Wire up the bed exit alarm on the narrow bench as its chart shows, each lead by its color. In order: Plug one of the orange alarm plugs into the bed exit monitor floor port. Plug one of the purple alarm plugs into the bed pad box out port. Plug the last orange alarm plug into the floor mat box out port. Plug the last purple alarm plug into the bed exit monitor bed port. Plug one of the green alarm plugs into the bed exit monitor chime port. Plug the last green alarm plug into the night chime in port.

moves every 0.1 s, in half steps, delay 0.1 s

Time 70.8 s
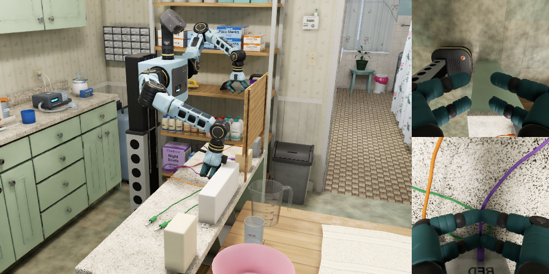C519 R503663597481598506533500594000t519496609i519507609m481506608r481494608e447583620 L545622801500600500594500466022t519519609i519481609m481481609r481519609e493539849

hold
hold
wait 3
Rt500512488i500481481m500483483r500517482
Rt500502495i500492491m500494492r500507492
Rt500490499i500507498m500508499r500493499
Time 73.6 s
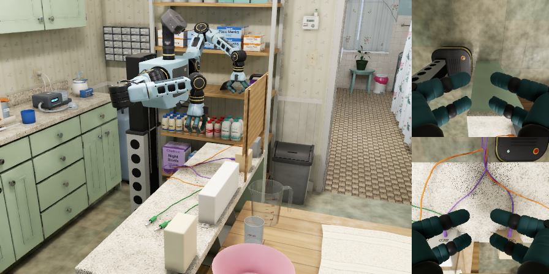C519 R489626636499600499533501594022t519480609i519519609m481519609r481481609e416583622 L545623801500600500594500466022t519519609i519481609m481481609r481519609e493539849

hold
hold
hold
R497498503
hold
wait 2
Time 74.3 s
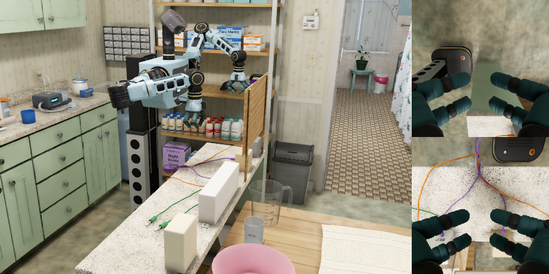C519 R488624641500600500533500594022t519480609i519519609m481519609r481481609e415584622 L545623801500600500594500466022t519519609i519481609m481481609r481519609e493539849

hold
R499498504
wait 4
B500499500
B500496500
R498500499 B500491500
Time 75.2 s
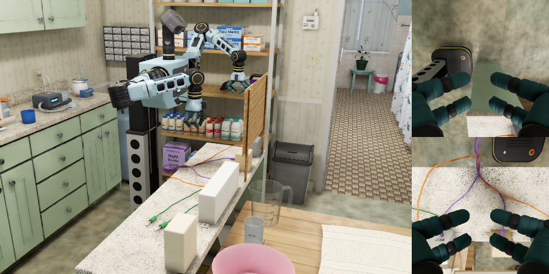C519 R488624641500600500533500594022t519480609i519519609m481519609r481481609e415583622 L545623801500600500594500466022t519519609i519481609m481481609r481519609e493539848

B500486500
B499481500
B499476500
B499471500
B499467500
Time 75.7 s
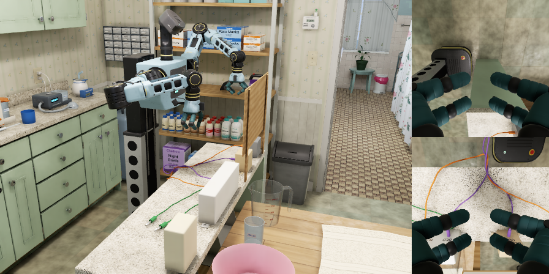C519 R485624633500600500533500594022t519480609i519519609m481519609r481481609e412583614 L542623793500600500594500466022t519519609i519481609m481481609r481519609e490539841

B499463500
B499459500
B499455500
B499451500
B499447500
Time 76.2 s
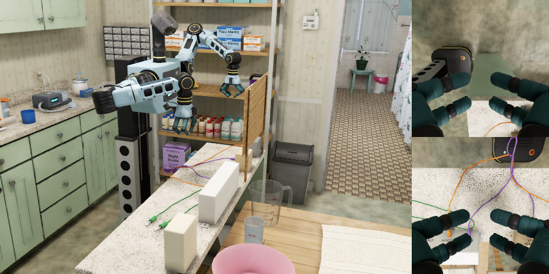C519 R477624614500600500533500594022t519480609i519519609m481519609r481481609e405583595 L535623775500600500594500466022t519519609i519481609m481481609r481519609e482539822

B498444500
B498441500
B498438501
B498436501
B498434500
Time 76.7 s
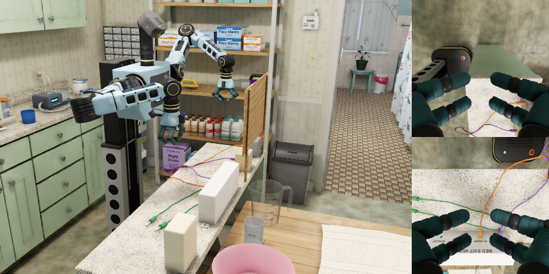C519 R466624586500600500533500594022t519480609i519519609m481519609r481481609e394583567 L524623746500600500594500466022t519519609i519481609m481481609r481519609e471539794

B498432500
B499430500
B498429500
B498429500
B498428500
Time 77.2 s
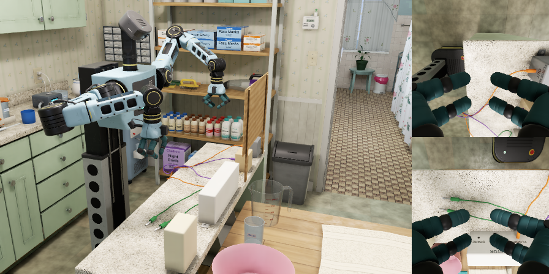C519 R453624552500600500533500594022t519480609i519519609m481519609r481481609e381583533 L511623712500600500594500466022t519519609i519481609m481481609r481519609e458539760

B498428500
B498428500
B498428500
B498429500
B498431500
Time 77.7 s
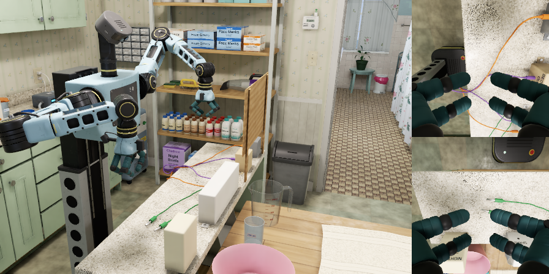C519 R439624516500600500533500594022t519480609i519519609m481519609r481481609e367583497 L497623677500600500594500466022t519519609i519481609m481481609r481519609e444539724

B498432500
B498434501
B499436501
B499438500
B498441500
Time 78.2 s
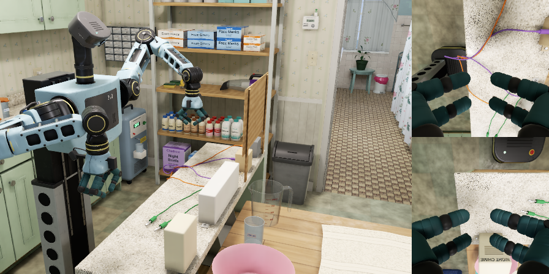C519 R427624483500600500533500595022t519480609i519519609m481519609r481481609e354583464 L484623643500600500594500466022t519519609i519481609m481481609r481519609e431539691

B498445500
B499448500
B499451500
B499454500
B499459500
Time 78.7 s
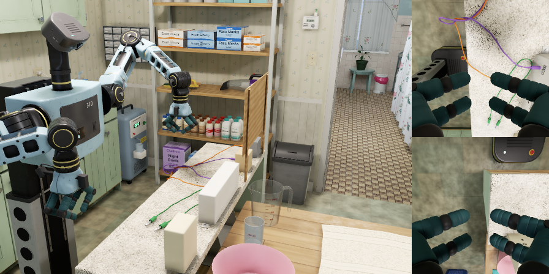C519 R416624456500600500533500595022t519480609i519519609m481519609r481481609e344583437 L473623616500600500594500466022t519519609i519481609m481481609r481519609e421539664

B499463500
B499467500
B499472500
B499477500
B499481500
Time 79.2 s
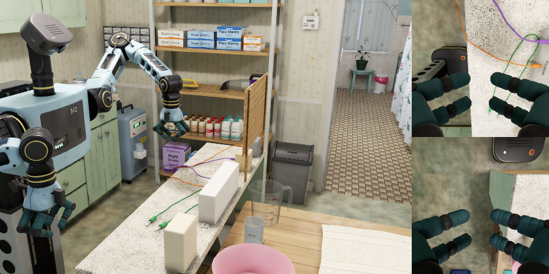C519 R409624438500600500533500595022t519480609i519519609m481519609r481481609e337583419 L466623598500600500594500466022t519519609i519481609m481481609r481519609e414539646

B500486500
B500491500
hold
hold
hold
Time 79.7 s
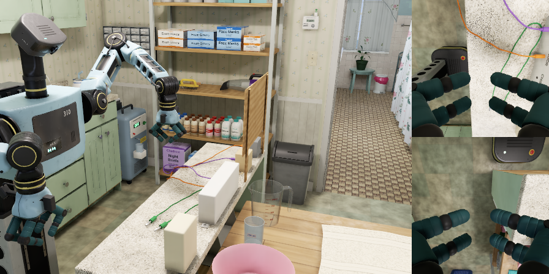C519 R407624432500600500533500595022t519480609i519519609m481519609r481481609e334583413 L464623592500600500594500466022t519519609i519481609m481481609r481519609e411539640

hold
L499498502498498499500
L500498504494494500500e494516515
L503496510489488500500e488532530
L504498512483482500500e484554545
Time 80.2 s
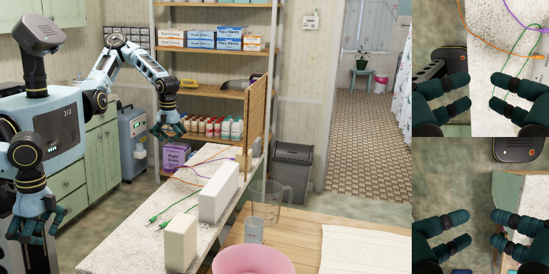C519 R407624432500600500533500595022t519480609i519519609m481519609r481481609e334583413 L464623593500600499594500467022t519519609i519481609m481481609r481519609e411540641

L504502512478480500500e483572554
L505508504473480502500e488592558
L504512489469482507500e500610556
L505518470469486509500e519624546
L505520448470494512500e536632535
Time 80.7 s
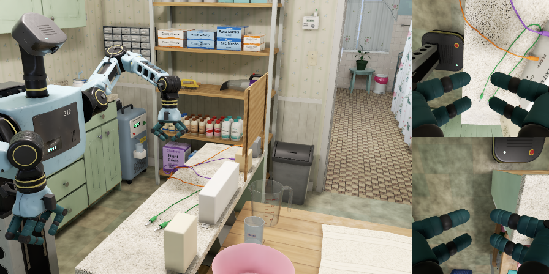C519 R407624432500600500533500595022t519480609i519519609m481519609r481481609e334583413 L465623594500599483598497480022t519519609i519481609m481481609r481519609e408554651

L505520427473504513500e563630514
L503516409480514512500e584618494
L502508396487522510500e601600473
L498500390498528506500
L496492393508530501500e616568438
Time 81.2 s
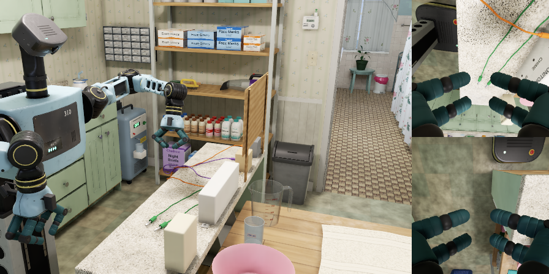C519 R407624432500600500533500595022t519480609i519519609m481519609r481481609e335584413 L467627579491594467597502478022t519519609i519481609m481481609r481519609e420579654

Re500498500 L496488404517532494500e609512429
Re500502500 L498482418524530488500e600474425
Re500506500 L502480434530526484500e586452428
L504478452531522480500e570450431
L507478466530516479500e553452441
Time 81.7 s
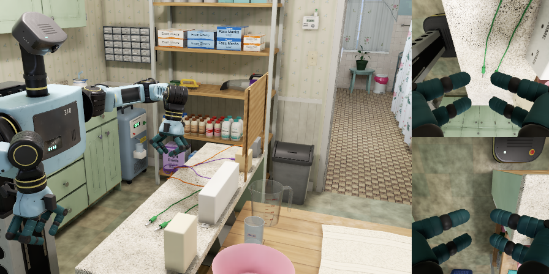C519 R407624432500600500533500595022t519480609i519519609m481519609r481481609e334583413 L467625560488597479591503458022t519519609i519481609m481481609r481519609e442583640

L506480479524512482500e536454452
Re500496500 L505486487518508486500e520470469
L502490494e512478479
hold
hold
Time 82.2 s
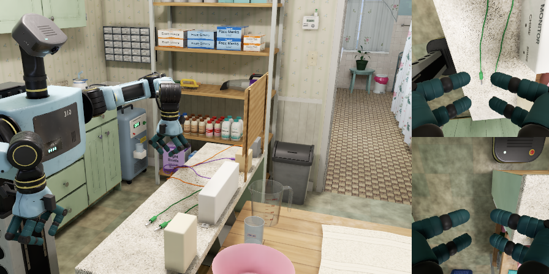C519 R407624432500600500533500595022t519480609i519519609m481519609r481481609e334584413 L468622556497600496587500451022t519519609i519481609m481481609r481519609e449575631

hold
hold
hold
L499520491500502500500
L502544479500504500500
L504574461498508499500
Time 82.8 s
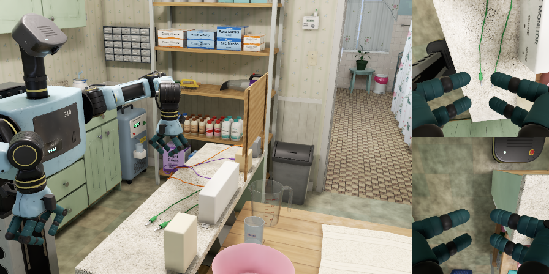C519 R407624432500600500533500595022t519480609i519519609m481519609r481481609e334584413 L468622555498600497587500451022t519519609i519481609m481481609r481519609e450575630

L505596448497510501500
L505614438496512500500
L504624435496512500500
L505628433496510499500
L504630435496510499500
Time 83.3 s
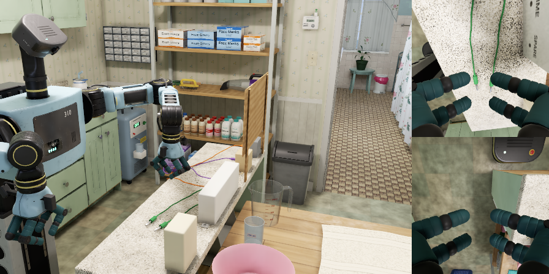C519 R407624432500600500533500595022t519480609i519519609m481519609r481481609e334584413 L470641545496600496583501445022t519519609i519481609m481481609r481519609e456581622

L502622441
L496610449e518544438
L498586461
L503562471
L505536482
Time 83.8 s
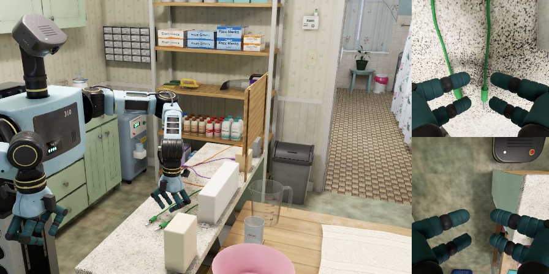C519 R407624432500600500533500595022t519480609i519519609m481519609r481481609e334584413 L470664533496600496581501441022t519519609i519481609m481481609r481519609e460590609

hold
hold
hold
hold
L499512504
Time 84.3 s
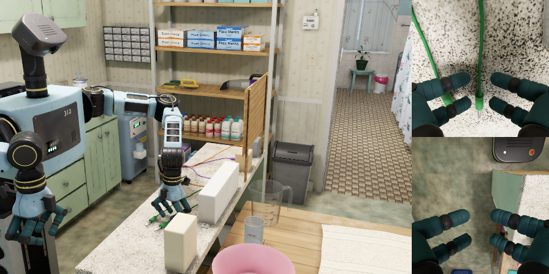C519 R407624432500600500533500595022t519480609i519519609m481519609r481481609e334583413 L471669531497600495581500441022t519519609i519481609m481481609r481519609e461592606

L499524504
L497532503
L497530503
hold
hold
